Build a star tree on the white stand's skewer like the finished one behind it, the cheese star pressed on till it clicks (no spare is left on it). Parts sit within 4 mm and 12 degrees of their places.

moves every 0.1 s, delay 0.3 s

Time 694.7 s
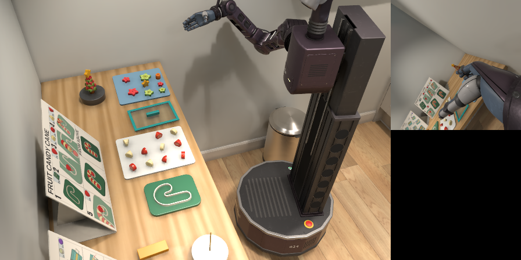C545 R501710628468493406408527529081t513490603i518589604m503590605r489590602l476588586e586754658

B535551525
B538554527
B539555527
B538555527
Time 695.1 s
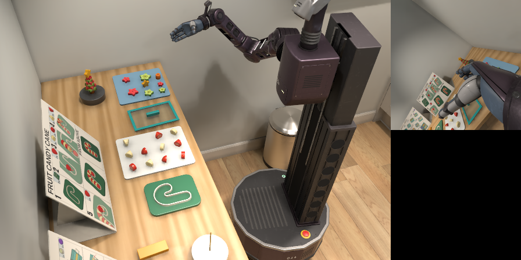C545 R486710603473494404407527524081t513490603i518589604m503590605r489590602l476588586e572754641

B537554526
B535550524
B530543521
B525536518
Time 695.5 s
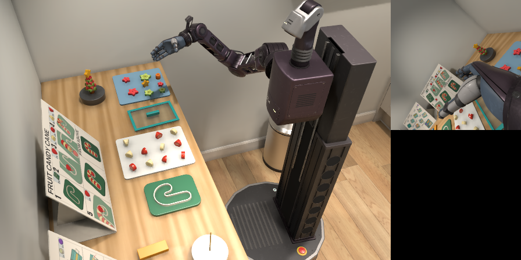C545 R469710568481494402405527517081t513490603i518589604m503590605r489590602l476588586e552754612

B519527513
B512517508
hold
hold
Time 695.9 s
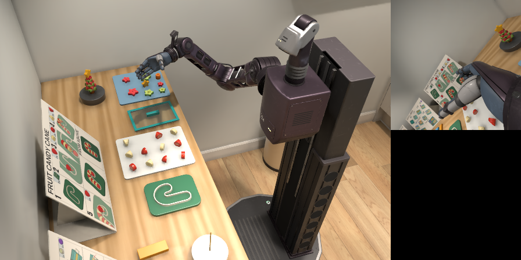C545 R459710540487494401404527511081t513490603i518589604m503590605r489590602l476588586e538754588

hold
hold
hold
hold
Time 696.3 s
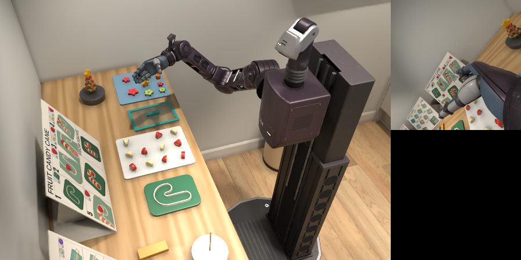C545 R458710537487494401404527510081t513490603i518589604m503590605r489590602l476588586e535754582

Ri499500500m500494500r500499500
Ri497500500m500472495r500483501l501493503
Ri496500500m501453477r501456489l503469505
R500500499i496500500m502458464r502448464l506449488
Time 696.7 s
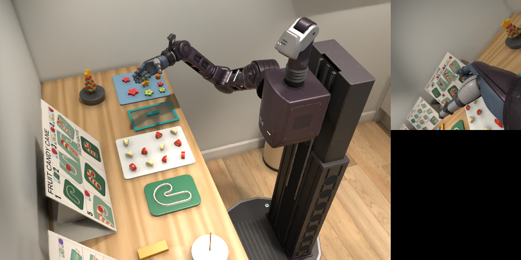C545 R458710536488494401404527510081t513490603i518589604m503589605r489590602l476588586e535754582

Rm502478468r502466456l505456464
Rm501494482l504480461
Rm500498493r500499487l500498478
Rm500499495r500500496l500501493
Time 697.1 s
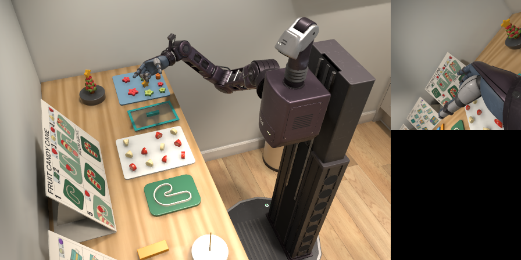C545 R458710536487494401404527510062t513490603i513589604m505539576r491537578l480542583e535754582

Rm500500497
R500499498r500500499l500500499
R499497494502499500500r500500499l500500499
R496494489504498501500
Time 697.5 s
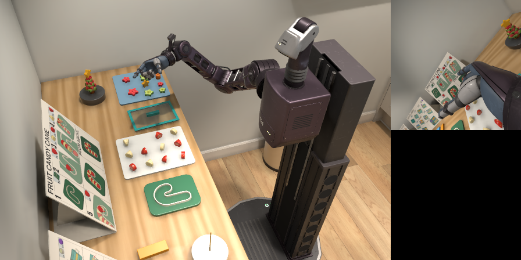C545 R458710536487494401404527510061t513489603i513589604m505536563r492533557l482533551e535754582

R494491484507497502500
R492489480509497502500
R491488478512498502500e481472510
R490488479514499502500e482466513
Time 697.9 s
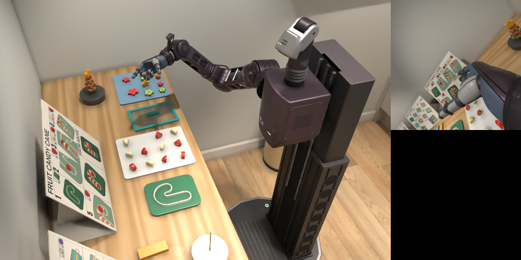C545 R457709534489497401404526510061t513489603i513589604m505537563r492533556l482533550e533752583

R490489482517500503500e484461514
R489490487519501503500e486456515
R488491495520504503500e491452516
R487493507520508503500e499451517
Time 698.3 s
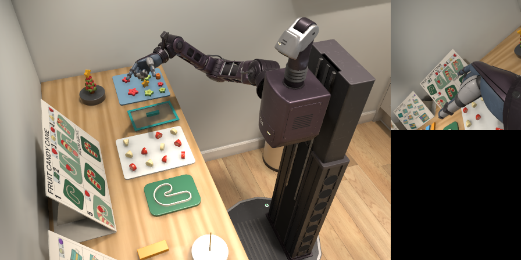C545 R453705526492514401403522511061t513489603i513589604m505537563r492533556l482533550e526742587

R487494520521512503500e507450518
R487495534521515503500e515451519
R489496548519517503500e523455520
R493497563517520502500e532461519
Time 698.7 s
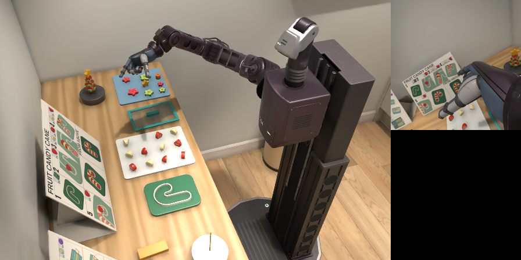C545 R447703526484541410404513523061t513489603i513589604m505537563r492533556l482533550e522723593

R499498573514523501500e538466518
R506501579512524500500e543471516
R513503583509524500500e544482513
R520506584506524500500e546494511
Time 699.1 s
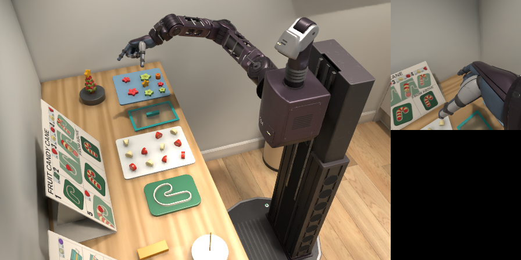C545 R442702548462560430412501548061t513489603i513589604m505537563r492533556l482533550e530705600

R525512581503523499500e544500508
R529517573501521498500e540503505
R530520564499519498500e536507503
R530521554498516498500e534512502
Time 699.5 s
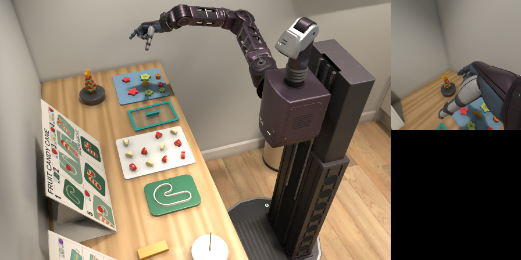C545 R448704583442567453433494574061t513489603i513589604m505537563r492533556l482533550e548697605

R527521542498513498500e527510500
R522519531498510498500e521510500
R516515521499508499500e514508499
R509508511499505499500e508506500
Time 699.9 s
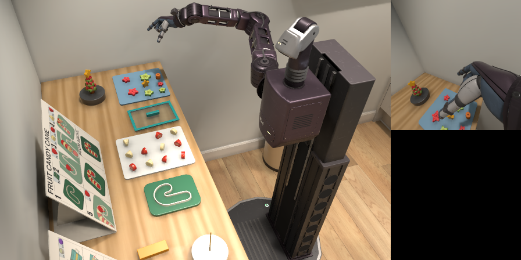C545 R460712609434567467453498588061t513489603i513589604m505537563r492533556l482533550e564700607

R504504504500502499500e503501499
Re501498500
hold
R499499498
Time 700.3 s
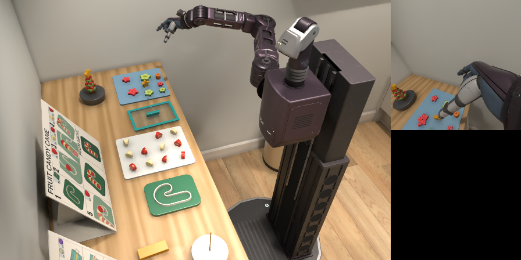C545 R466717617432568472462500593061t513489603i513589604m505537563r492533556l482533550e571703607

hold
hold
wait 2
R499499497
hold
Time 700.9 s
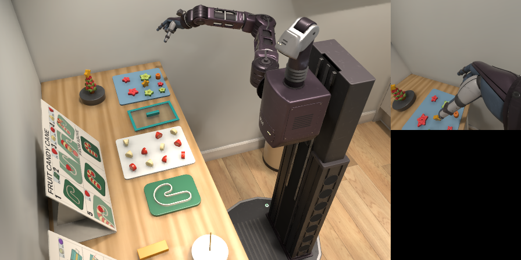C545 R466717617432568472462500593061t513489603i513589604m505537563r492533556l482533550e571703607

hold
R500500499
hold
R500501499t500510501i500485501
R500505499500501500500t500512501i500484501
R501511499500503499500t500514500i500486500
R501519499501504498500t500512500i500488500
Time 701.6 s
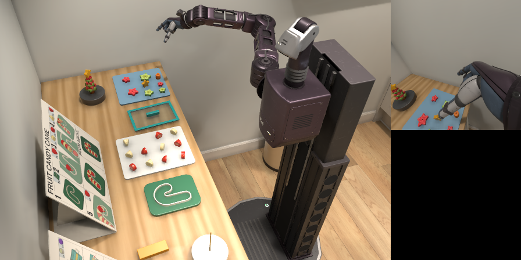C545 R465717617432568472462500593061t513489603i513589604m505537563r492533556l482533550e571703607

R501528500501506498500t500513500i500494500
R502538500501508498500t500507500i500495500
R502545500501509497500t500504500i500497500
R502549500501510496500t500502500i500497500
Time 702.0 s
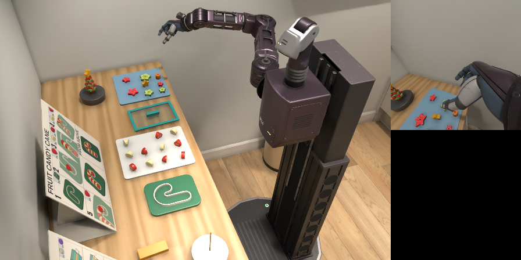C545 R466722617432569475465500594035t513505604i513570605m505537563r492533556l482533550e571703607

R502549500501510496500t500499500i500499500
R502548500501510496500t500504500i500495500m500500499r500501499l500500499e488510500
R503543500501509497500t500502500i500499500m501500500r500501500l500499500e485510500
R502535500500507497500t500504500i500497500m500500499l500499500e486507500
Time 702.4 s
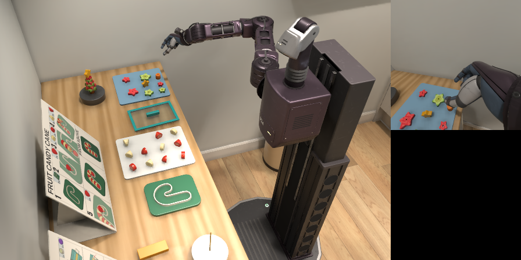C545 R467739618432571484477500597025t513513604i513564605m505537563r492533556l482533550e570705607

R502526500500505498500t500501500i500502500m500500501
R501518500500504498500
R500509500t500499500l500501500
R500504499
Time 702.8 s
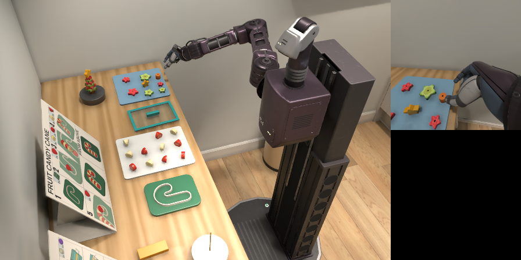C545 R468757619434574493489500599021t513515604i513562605m506537562r492534555l482532550e565708607

hold
hold
R500499499
hold
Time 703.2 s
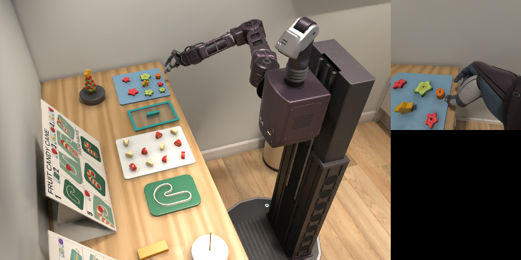C545 R468762619435575495492500600022t513516604i513563605m505537563r492534556l482533550e562709607

hold
R496502499
R491505498
R483509497
R478512497
R480515498
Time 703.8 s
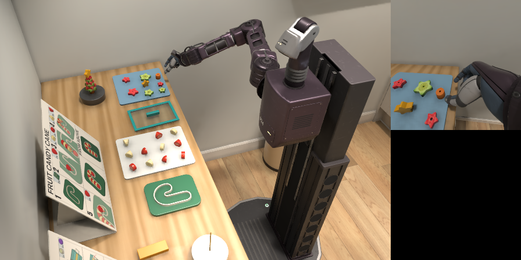C545 R467763619435576495492500600022t513515604i513563605m505537563r492534556l482533550e561709607

R486515498t500503500i500497500
R494513499t500505500i500496500m500500499r500499499
R497510498t500503500i500497500r500499500
R500506499t500504499i500496499
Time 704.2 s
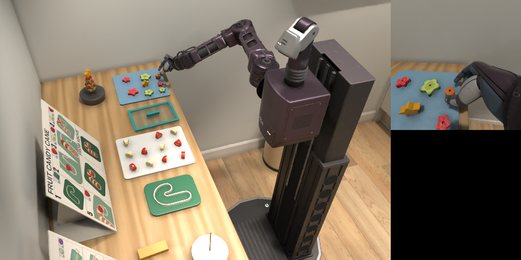C545 R459768619435576495492500600022t513515604i513563605m505537563r492534556l482533550e552709606

Rt500499500i499500500
Rt500499500i500501500
R500499499t500503501i500497501
Rt500504500
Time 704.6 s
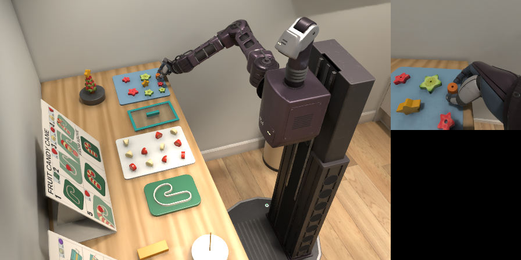C545 R458772619435576495492500600015t513520604i513559605m505536562r492533556l482533550e548709606

Rt500505500i500495500
Rt499505500i500494500
Rt500501500i500497500
Rt501504498i501493498r500501499
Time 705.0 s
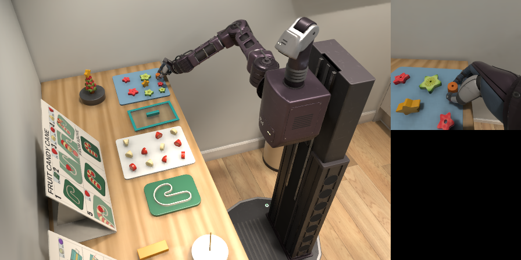C545 R458772619435576495492500600012t513522605i513557606m505536562r492533556l482533550e548709606

Rt501509497i502489496m500500498r500500498l501500498
Rt501513496i502488496m500500497r500500497
Ri501490497l501500498
Ri501490497m500500497r500500498l501500498
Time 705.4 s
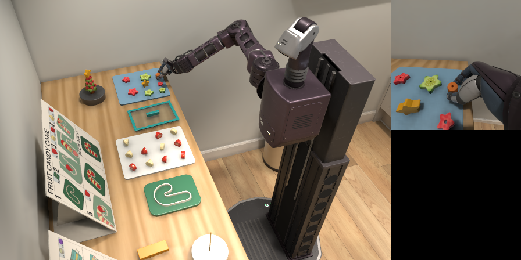C545 R458772619435576495492500600010t513523604i513554605m505536562r492534555l482533550e548709606

Rr500500498
Rm500500497r500500498l500500498
hold
Rt502512497m500500497r500500498l500500498
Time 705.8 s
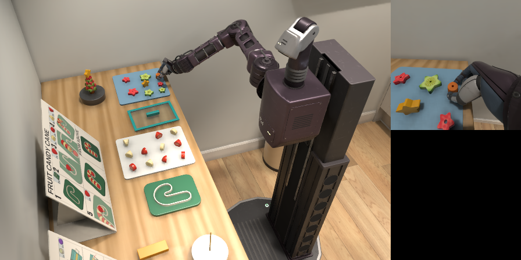C545 R458772619435576495492500600009t512524604i513554605m505537558r492533552l483533547e548709606

R500496499
R500491499
R500482499i502489497m500501498r500501498l500501499
R500472499
R500463497
R500457494500499500500
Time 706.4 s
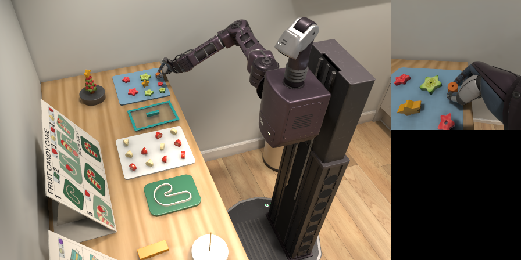C545 R458771619435576495492500600009t513524604i513554605m506537554r492533549l482533545e549709606

R498455487500497500500
R496458478501494500500t501511497r499501499l500501499e507501501
R494464466501490500500e501502500
R492473454500487501500
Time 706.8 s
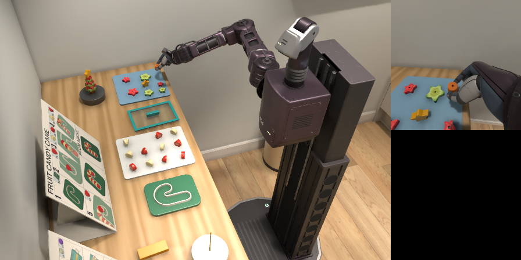C545 R458757618435576494492500600009t513524604i513554605m506538553r492534548l482534544e554708606

R490481447500485501500
R489487443500484500500
R489489443500484500500
R489490443500484500500
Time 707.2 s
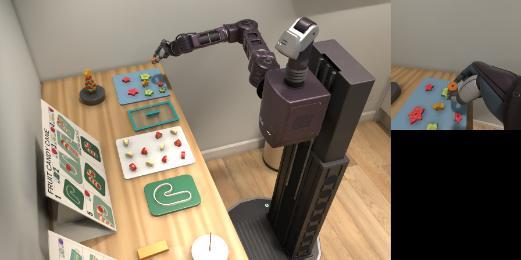C545 R456742605436575487480500598010t513524604i513554605m506538553r491535547l482535543e554708607

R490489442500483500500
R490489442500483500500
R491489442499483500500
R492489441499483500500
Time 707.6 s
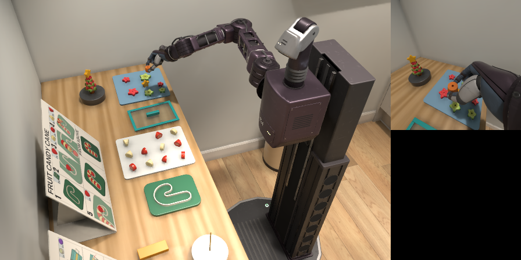C545 R452738582440575473459499591010t513524604i513554605m506538553r491535547l482535543e547706605

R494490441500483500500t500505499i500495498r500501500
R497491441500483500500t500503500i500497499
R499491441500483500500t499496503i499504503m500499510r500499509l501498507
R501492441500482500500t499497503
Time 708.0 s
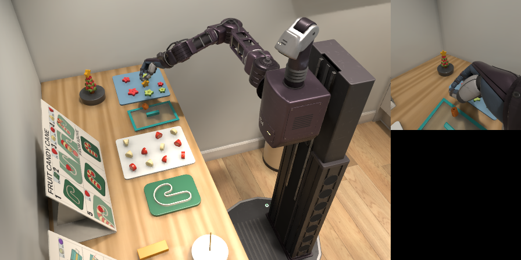C545 R448733559448575460439500579000t514533602i514544603m506538552r491535547l482535543e536705602

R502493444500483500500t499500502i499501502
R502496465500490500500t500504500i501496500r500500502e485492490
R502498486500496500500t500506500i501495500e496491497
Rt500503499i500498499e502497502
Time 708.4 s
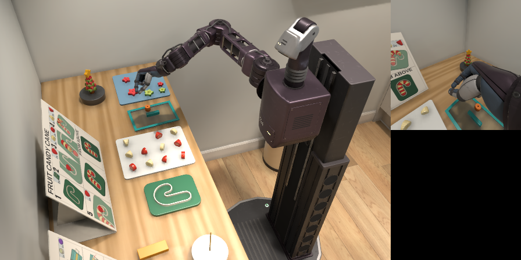C545 R448730535459576449422500562000t513531604i513547605m506536560r491534554l482533548e524703597

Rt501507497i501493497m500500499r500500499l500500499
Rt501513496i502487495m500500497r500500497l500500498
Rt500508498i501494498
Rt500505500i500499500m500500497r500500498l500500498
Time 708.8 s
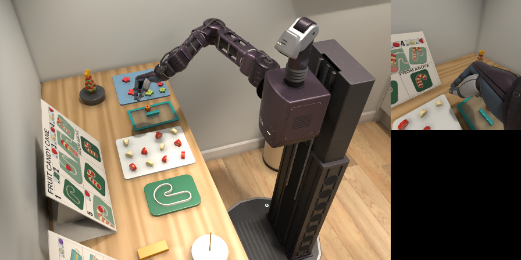C545 R448729525464576445416500554000t513535605i514545606m506537562r491534556l482533550e520701594

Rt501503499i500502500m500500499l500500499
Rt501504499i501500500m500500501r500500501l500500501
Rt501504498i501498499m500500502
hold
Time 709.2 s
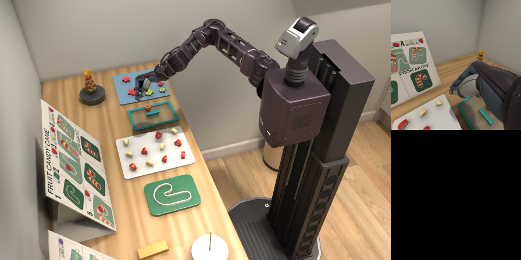C545 R448729526464576445416500554000t512533605i514542605m506537559r491534553l482533548e520701594

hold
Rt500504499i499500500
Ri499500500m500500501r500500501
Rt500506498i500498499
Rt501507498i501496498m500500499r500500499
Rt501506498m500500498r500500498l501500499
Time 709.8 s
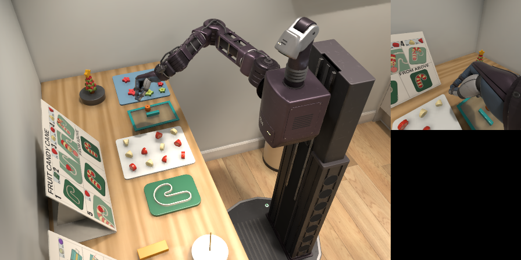C545 R448729526464576445416500554000t512533605i514543605m506537561r491534554l482533549e520701594

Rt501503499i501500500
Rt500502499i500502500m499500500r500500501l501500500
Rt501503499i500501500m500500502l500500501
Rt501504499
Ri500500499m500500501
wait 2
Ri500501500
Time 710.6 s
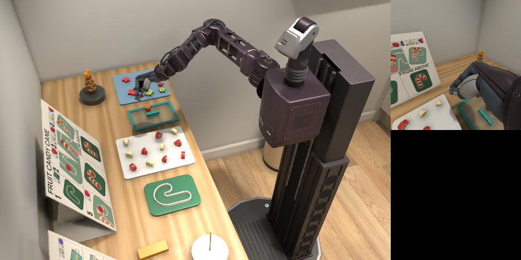C545 R448729526464576445416500554000t512533604i515542605m505537560r492534554l482533549e520701594

hold
hold
hold
Rt500503499
hold
hold
hold
Rt501504499
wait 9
Rm500500499
Ri500500499r500500499
Rt500504498
hold
hold
Rt501505498i501499499l500500499
Ri501499499m500500499r500500499
Rl500500499
Rm500500499
Rm500500499
Ri500500499r500501499
hold
hold
Rt501504499l500500499
Ri500500499
R501500500t500503499i500502500
R502502504t500495500i500509502m500500501r500500501l501500501
R503506511500501500500t500484500i499521502m500500503r500500502l501499502
R505512521500502500500t500480500i499524501m500500503
R507518531500503500500t500485500i497520500r500500502
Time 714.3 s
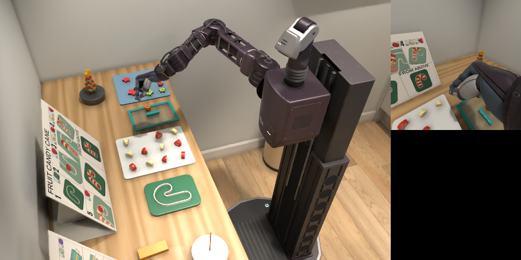C545 R448729526464576445416500554000t512532604i516541605m505537559r492535552l482533547e520701594

R509524540500504500500t500493500i498508499m500500501l500500501
R510528545500504500500t501499500i499501499
R510531546500504500500i500498499r500499501
R510533545500504500500
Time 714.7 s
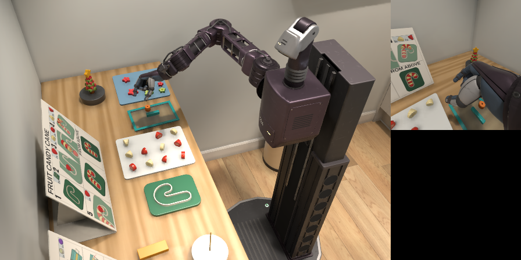C545 R450735536463576446418500557025t511514604i514566607m505537562r492535554l482532549e527703598

R509535543500504500500t500501500
R508535540501504500500i499499499
R507531533501503500500t500501500
R505525525500502500500i500499500
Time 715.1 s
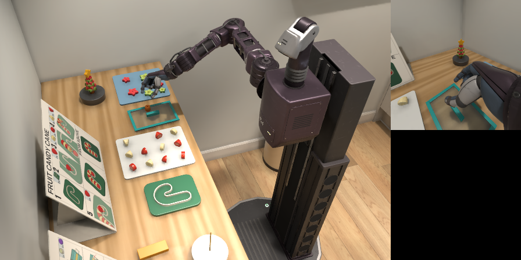C545 R454748555460575448421500561024t512514604i513565606m505537562r492534555l482532550e541706604

R504518516500502500500t500501500e507504500
R502511509
hold
hold
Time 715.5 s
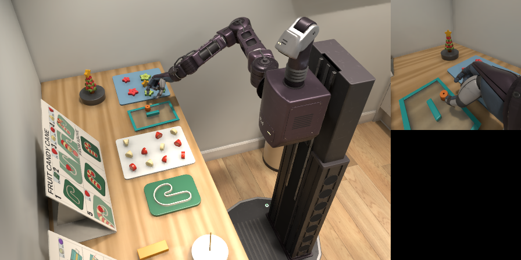C545 R457760568458575450423500564023t512514604i513564605m505537562r492534555l482532550e549706606

hold
R498502495
R495505491
R490509486
R486512482
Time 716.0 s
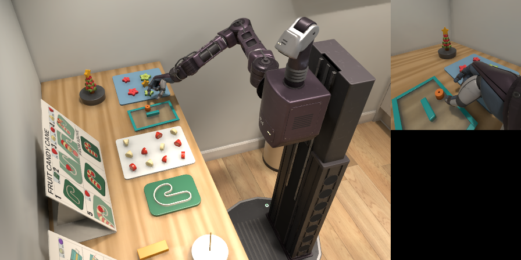C545 R457761569457575450424500565023t512515604i513564606m505537562r492534555l482532550e550707606

R487515483
R492516487t500504500i499497500
R496514493i500495499
R499510496t500503500i500497500
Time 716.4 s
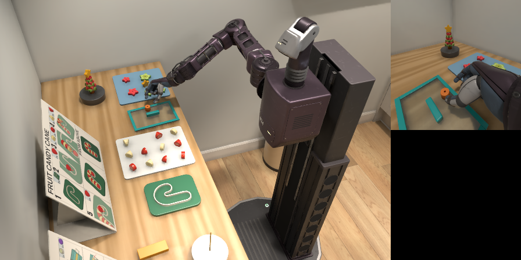C545 R453765565457575450424500565023t512515604i513564606m505537562r492534555l482532550e543707604

R500506499t501504499i501495499
Rt500499500i500501500
Rt500499500i500501500
Rt500503501i500497501
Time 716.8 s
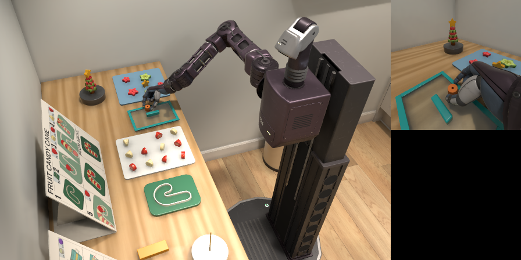C545 R451770561457575450424500565017t512518604i513560605m505537562r492534555l482532550e537708603

hold
Rt500505500i500495500
Rt500505500i500493500
Rt500501499i500497499
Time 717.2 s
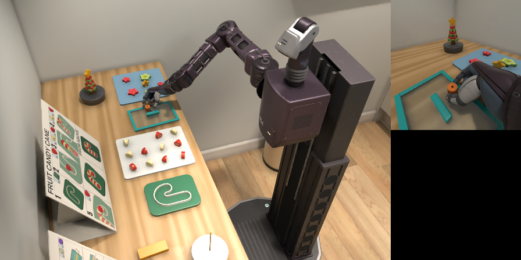C545 R451771561457575450424500565014t513520605i513558606m505537562r492534555l482532550e536708602

Rt500505499i500493498r500500499
Rt501511497i501490496m500500497r500500498l500501498
Rt501514496i501488496r500500497l501500498
Rl501500498
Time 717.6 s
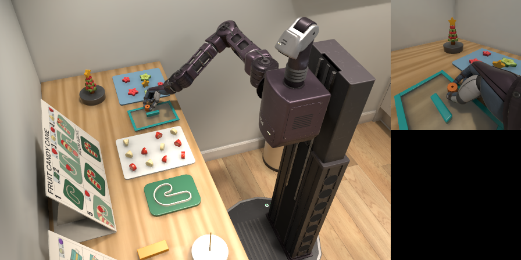C545 R451771562457575450424500565011t513522605i513555606m505537562r492534555l482532550e536708602

Ri502489497m500500497r500500498l501500498
Rr500500498
Rm500500497r500500498l500500498
hold
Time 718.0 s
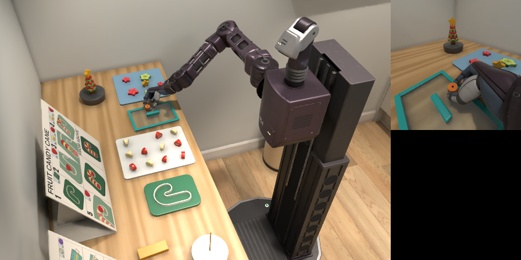C545 R451771562457575450424500565009t512524604i513554605m505537559r492534553l483533547e536708602

Ri502487496m500500498r500500498l500500498
R500497499
R501492499t502511497m500500498r500501498l500501499
R501482498
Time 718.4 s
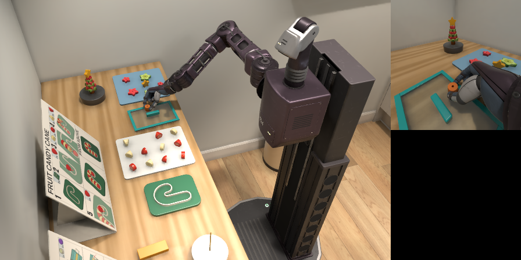C545 R451771562457575450424500565009t512524604i513554606m505537556r492533550l482533545e536708602

R501471496
R501462490500498500500m500501499r500501499l500501499
R501458481500497500500
R502462473500495500500
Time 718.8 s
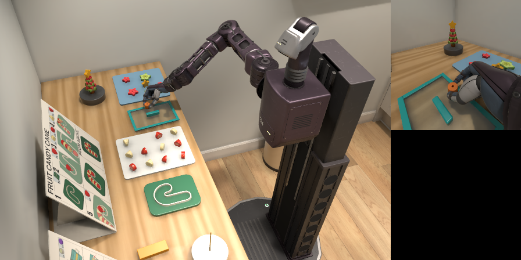C545 R451766561457575450424500565009t513524604i514554606m505537554r492534548l482534544e538708603

R502471468500494500500
R502481470500494500500r499501499l500501500
R501489476500495500500
R501493480500496500500
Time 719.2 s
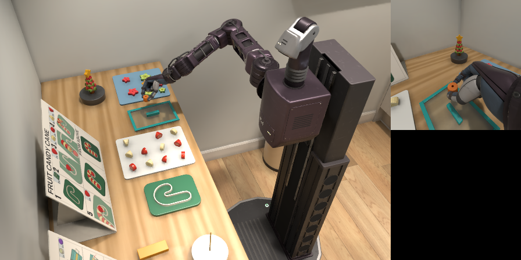C545 R452751553460575448421500561009t513524604i514554606m505538553r492535548l482534543e540706604

R502494479500496500500
R503493471500495500500
R504490460500493500500
R505489451500491500500
